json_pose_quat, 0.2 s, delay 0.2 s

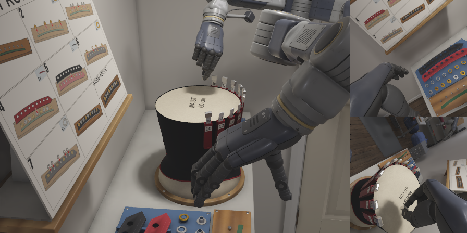R 529 -206 301, 32 2 -95, -16 99 -4, 0, tips 15 38 124, 16 55 125, 6 45 63, -10 43 56, -22 42 51. L 430 393 363, 0 0 -100, -100 0 0, 96, tips 15 12 123, 21 -106 124, 4 -106 125, -13 -107 122, -28 -104 102. Base. Camera 445 861 728, 14 -87 -46, -99 -14 -5
{"right": {"position": [0.529, -0.206, 0.301], "rotation": [0.163, -0.084, 0.983, -0.005], "gripper": 0.000, "thumb": [0.015, 0.038, 0.124], "index": [0.016, 0.055, 0.125], "middle": [0.006, 0.045, 0.063], "ring": [-0.010, 0.043, 0.056], "little": [-0.022, 0.042, 0.051]}, "left": {"position": [0.430, 0.393, 0.363], "rotation": [0.000, 0.707, -0.707, -0.001], "gripper": 0.096, "thumb": [0.015, 0.012, 0.123], "index": [0.021, -0.106, 0.124], "middle": [0.004, -0.106, 0.125], "ring": [-0.013, -0.107, 0.122], "little": [-0.028, -0.104, 0.102]}, "base": [0.000, 0.000, 0.000]}

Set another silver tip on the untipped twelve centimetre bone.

{"right": {"position": [0.494, -0.100, 0.325], "rotation": [0.161, -0.171, 0.972, 0.009], "thumb": [0.016, 0.046, 0.121], "index": [0.018, 0.047, 0.122]}, "left": {"rotation": [0.001, 0.707, -0.707, -0.001]}}
